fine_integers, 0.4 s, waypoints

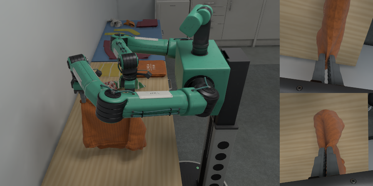R 387 88 1178, -1 1 -100, 0 100 1, 3. L 627 87 1175, 1 0 -100, 0 100 0, 6. Base. Camera 302 1088 1896, 3 -82 -57, -100 -2 -3
38728,8837,117802,-48,-31300,-122,297,62746,8749,117460,66,31349,-54,637,0,0,0

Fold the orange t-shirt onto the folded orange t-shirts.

38728,8867,120907,-45,-31297,-135,29,62742,8762,120583,70,31344,-48,703,1,-12,5
